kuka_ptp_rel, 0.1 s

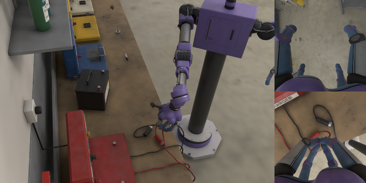R joints 67 -13 36 113 129 -5, 787 -165 107, 5 -25 -97, -83 53 -18, 7, tips 0 -11 180, 10 -1 179, 1 15 181, -17 3 179. L joints 25 115 135 -114 88 -69, 475 416 384, 55 20 -81, 10 -98 -18, 195, tips 0 110 179, 110 0 179, 0 -110 179, -110 0 179. Camera 1775 34 1355, -67 -24 -70, -37 93 3

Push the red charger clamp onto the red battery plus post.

R: PTP_REL {A1 -1.51, A2 -0.35, A3 1.39, A4 0.07, A5 -0.77, A6 -1.20}
R: GRIP(0.0)
L: PTP_REL {A1 -0.10, A2 0.29, A3 0.00, A4 0.27, A5 -0.34, A6 0.16}
